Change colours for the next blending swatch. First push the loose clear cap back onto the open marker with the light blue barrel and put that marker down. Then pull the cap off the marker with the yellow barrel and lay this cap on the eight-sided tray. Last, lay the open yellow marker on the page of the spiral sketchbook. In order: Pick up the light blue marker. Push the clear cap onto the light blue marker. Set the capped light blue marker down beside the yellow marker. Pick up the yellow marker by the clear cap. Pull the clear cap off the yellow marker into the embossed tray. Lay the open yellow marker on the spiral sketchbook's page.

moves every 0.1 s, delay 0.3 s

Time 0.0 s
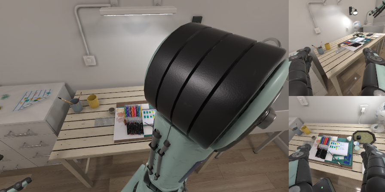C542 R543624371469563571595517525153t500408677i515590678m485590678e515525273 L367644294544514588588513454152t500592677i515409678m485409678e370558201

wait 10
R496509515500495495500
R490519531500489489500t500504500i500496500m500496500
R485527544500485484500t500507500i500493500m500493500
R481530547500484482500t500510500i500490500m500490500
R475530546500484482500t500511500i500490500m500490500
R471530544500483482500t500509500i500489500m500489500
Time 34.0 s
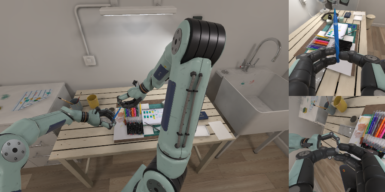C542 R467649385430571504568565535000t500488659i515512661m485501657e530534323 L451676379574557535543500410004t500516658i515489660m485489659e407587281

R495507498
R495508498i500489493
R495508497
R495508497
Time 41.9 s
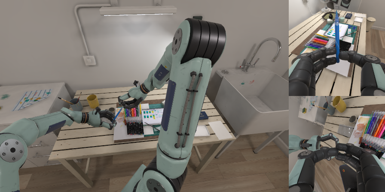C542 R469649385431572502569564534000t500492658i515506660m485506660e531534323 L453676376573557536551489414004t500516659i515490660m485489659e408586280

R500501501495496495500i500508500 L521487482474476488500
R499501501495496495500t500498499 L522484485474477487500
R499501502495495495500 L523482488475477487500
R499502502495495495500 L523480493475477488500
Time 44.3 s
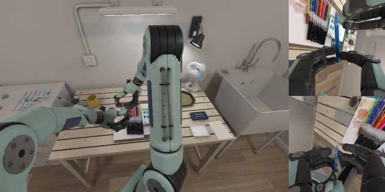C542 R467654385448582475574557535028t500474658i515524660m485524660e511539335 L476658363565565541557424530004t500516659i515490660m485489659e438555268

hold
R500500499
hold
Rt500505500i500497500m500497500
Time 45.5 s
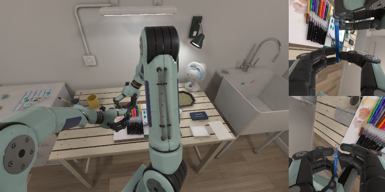C542 R465657384448582476574557535014t500481658i515517660m485517660e510540336 L476658363565565541557424530004t500516659i515490660m485489659e438555268

Rt500504500i500495500m500495500
Rt500499500i500499500m500499500
Rt500502498i500498498m500498498
hold
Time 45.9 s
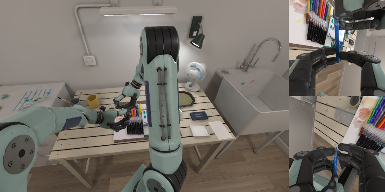C542 R465657384448582476574557535006t500484659i515512660m485512660e510540336 L476658363565565541557424530004t500516659i515490660m485489659e438555268

hold
Rt500504498i500498499m500497499
Rt500503499
hold
Ri500497499
hold
Lt500488492i500509495m500510495
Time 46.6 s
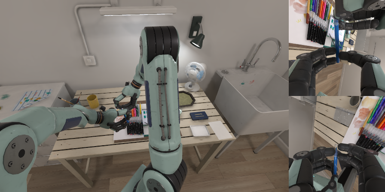C542 R465657384448582475574557535005t500484658i515511660m485512660e510540336 L476658363565564541557424530004t500516658i515490660m485489660e438555268

Ri500498499 Lt500496498i500503499m500503499
Lt500501500i500500501m500500501
Li500499500m500499500
hold
Lt500500499i500499499m500499499
Lt500503499i500497499m500497499
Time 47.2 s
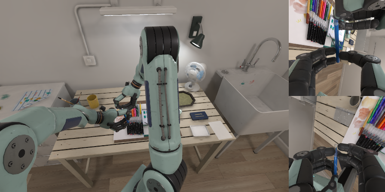C542 R465657384448582476574557535005t500484659i515511660m485512660e510540336 L476658363565564541557424530006t500517659i515489661m485488661e438555268

Lt500507499i500491499m500492499
Lt500511500i500487499m500489499
Lt500507500i500490500m500491500
Lt500502500
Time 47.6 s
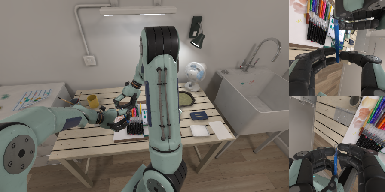C542 R465657384448582475574557535005t500484659i515511660m485512660e510540336 L476658363565565541557424530009t500518658i515487660m485486660e438555268

Li500499501
L499499499
L493493495
L485486491
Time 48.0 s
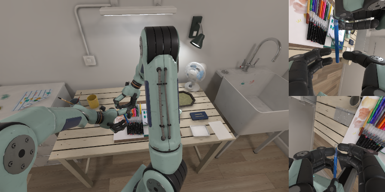C542 R465657384448582476574557535005t500484659i515511660m485512660e510540336 L476658363565565541557424530028t500527658i515476660m485476660e438555268

L477477486
R500500502501501499500 L474473483
R505503513507508495500 L476475484
R511506524514515490500 L481480487
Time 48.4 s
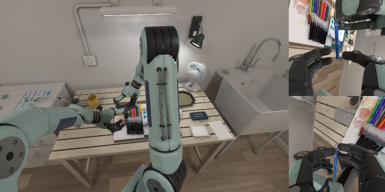C542 R465657384448582475574557535005t500484659i515511660m485512660e510540336 L472654361565564541557424530027t500526658i515476660m485476660e437553266

R515508530518518487500 L485485490
R515508532519519486500 L488488492
R514509534520520486500 L491493495
R514509535521521485500 L496496498
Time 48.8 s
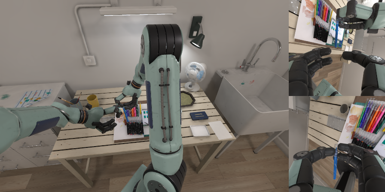C542 R468659391454589493583546531005t500484659i515511660m485511660e511538333 L463645355564564541557424529027t500526658i515476660m485476660e432547257

R515512537519520485500t500504498i500497499m500497499e453503491
R516519540511514487500e445515508
R517528543503509490500t500505497m500496498e449527526
R518534543497505492500t500506497i500496499e458536538
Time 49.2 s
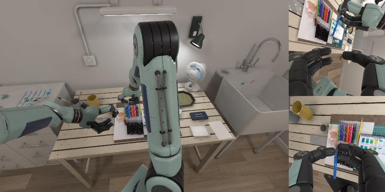C542 R474663406476593527597521514004t500484659i515511660m485511660e506535327 L460642353565564541557424530027t500526658i515476660m485476660e430545255

R517536540494502494500i500496498m500495497e469541542
R517536540492500495500t500507497i500495498
R518537541491500495500
R515536535492501496500t500508496i500494497m500493497 L500500500
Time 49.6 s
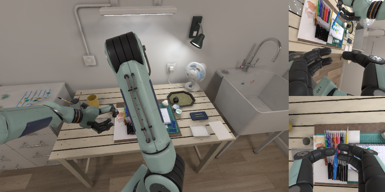C542 R482675423492595531600507503004t500485659i515511660m485511660e486545336 L460642353565565541557424530027t500526658i515476660m485476660e430545254

R511534524495500497500e498538531
R506527513498500498500t500509494i500493496m500492496e503526521
R503522505e502516512
R500514501e500508506
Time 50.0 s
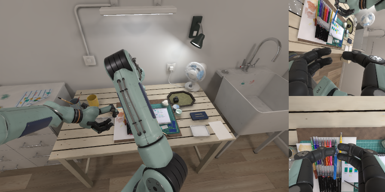C542 R489690438499598518600501502004t500485659i515511660m485511660e478565354 L460642353565565541557424530027t500526658i515476660m485476660e430545254

R500506499e500503503
hold
R500500500
hold
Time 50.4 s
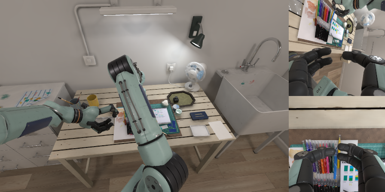C542 R490699440500599517600500503004t500485659i515511660m485511660e479574360 L460642353565564541557424530027t500526658i515476660m485476660e430545254

hold
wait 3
R500507501498498500500
R500514502497497500500
R500517502498497500500
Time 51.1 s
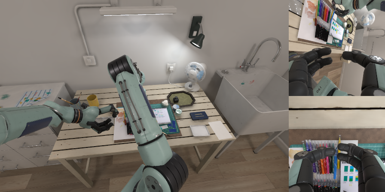C542 R490699441500598517600500503004t500485659i515511660m485511660e479574361 L460642353565565541557424530027t500526658i515476660m485476660e430545255

R499512501
R500508500
R499506500
R500504500
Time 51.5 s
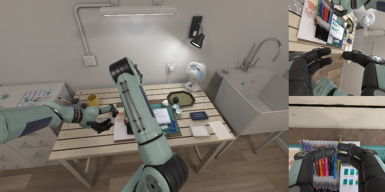C542 R490703441500599515600500506004t500485659i515511660m485511660e479578363 L460642353565565541557424530027t500526658i515476660m485476660e430545254

hold
hold
hold
hold
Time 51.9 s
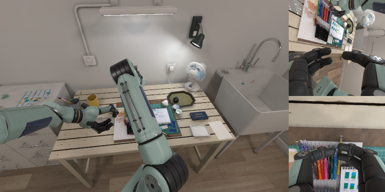C542 R490706441499599515600500506004t500485659i515511660m485511660e479579364 L460642353565565541557424530027t500526658i515476660m485476660e430545254

Rt500509495i500493497m500493497
Rt500504498i500497499m500497499
Rt500499500i500501500m500500501
Rm500501500
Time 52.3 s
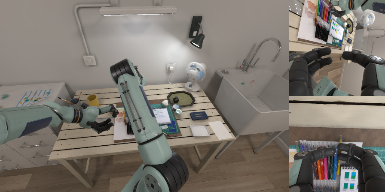C542 R490706441499599515600500506004t500485659i515511660m485511660e479579364 L460642353565565541557424530027t500526658i515476660m485476660e430545255

Rt500499500
Rt500499500i500502500m500502499
Rt500497500i500505500m500504500
Rt500494500i500508500m500507500
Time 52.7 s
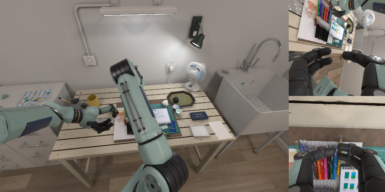C542 R490706441499599515600500506005t500484659i515511661m485511661e479579364 L460642353565565541557424530027t500526658i515476660m485476660e430545255

Rt500493500i500508500m500508500
Rt500496500
hold
hold
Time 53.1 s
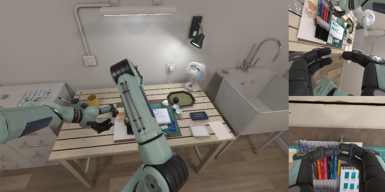C542 R490706441499599515600500506011t500481659i515515661m485515660e479579364 L460642353565565541557424530027t500526658i515476660m485476660e430545255

hold
hold
R500486500t500499500i500502500m500501500
R500474500501498500500t500496500i500505500m500505500
R500473501503486496500t500492500i500508500m500508500
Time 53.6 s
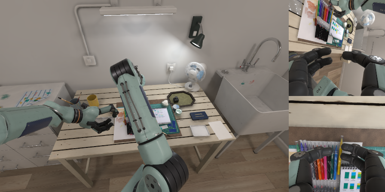C542 R490706441499599515600500506021t500477659i515521661m485521660e479579364 L460642353565564541557424530027t500526658i515476660m485476660e430545255

R501482501505472491500t500489501i500510500m500511500
R501489504507463487500t500488502i500512502m500511502
R501491504508459486500t500488507i500512507m500512507
R502492503509458486500t500489511i500508509m500510511
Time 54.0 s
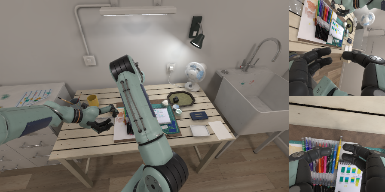C542 R490698442501598518598496519031t500472659i515526661m485526660e480574362 L460642353565564541557424530027t500526658i515476660m485476660e430545255

R502493503509458487500t500489515i500510514m500512515
R503494503508458487500i500504510
R503493504508458487500i500504506
R503492504509458487500t500496502i500503503
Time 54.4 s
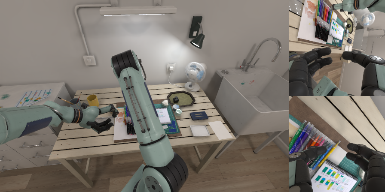C542 R491694443505595531568473568060t500458668i515539668m485540669e483567358 L460642353565564541557424530027t500526658i515476660m485476660e430545255

R503493503509461488500t500499500
R501496502505475492500t500501499
R500498501502491497500t500502499
hold
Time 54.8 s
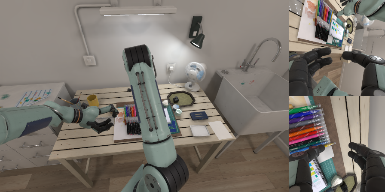C542 R492691445500590545511456589073t500451677i515546677m485547678e494561357 L460642353565564541557424530027t500526658i515476660m485476660e430545255

R500500499
hold
hold
hold
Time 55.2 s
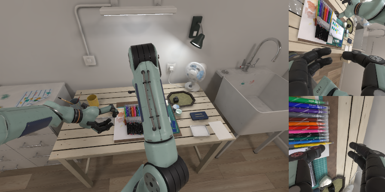C542 R492690446498588547495453588073t500452676i515547678m485547678e499560357 L460642353565564541557424530027t500526658i515476660m485476660e430545255

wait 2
R501507500
R502514499
R502516499
R501512500
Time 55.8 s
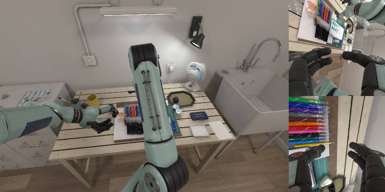C542 R492690446498588547496453588072t500452676i515547678m485547678e499560357 L460642353565564541557424530027t500526658i515476660m485476660e430545255

R500508500
R500506500
hold
hold
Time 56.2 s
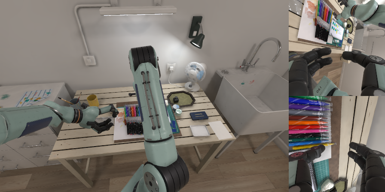C542 R493696446498588547496453588072t500452676i515547678m485547678e499563360 L460642353565565541557424530027t500526658i515476660m485476660e430545255

hold
hold
hold
R500501500
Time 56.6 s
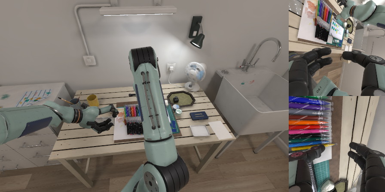C542 R493697446498588547496453588072t500452676i515547678m485547678e499564361 L460642353565565541557424530027t500526658i515476660m485476660e430545255

R500502500
R500502500
hold
hold
